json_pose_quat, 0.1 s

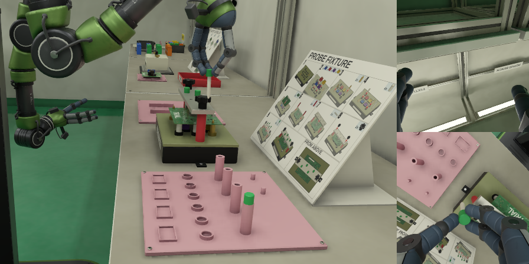R 476 -289 221, -1 1 -100, -70 71 2, 6, tips 0 -13 145, 12 11 147, -12 10 147. L 148 365 -28, 91 27 31, -33 94 14, 126, tips 0 75 145, 12 -74 147, -12 -74 147. Base. Camera 312 -1118 325, 17 95 -28, 99 -16 6
{"right": {"position": [0.476, -0.289, 0.221], "rotation": [0.005, 0.378, -0.926, -0.008], "gripper": 0.006, "thumb": [0.000, -0.013, 0.145], "index": [0.012, 0.011, 0.147], "middle": [-0.012, 0.010, 0.147]}, "left": {"position": [0.148, 0.365, -0.028], "rotation": [0.789, -0.044, 0.588, 0.174], "gripper": 0.126, "thumb": [0.000, 0.075, 0.145], "index": [0.012, -0.074, 0.147], "middle": [-0.012, -0.074, 0.147]}, "base": [0.000, 0.000, 0.000]}

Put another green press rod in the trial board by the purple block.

{"right": {"position": [0.471, -0.221, 0.228], "rotation": [0.004, 0.402, -0.915, -0.012], "gripper": 0.000, "thumb": [0.000, -0.008, 0.143], "index": [0.012, 0.008, 0.145], "middle": [-0.012, 0.006, 0.146]}}
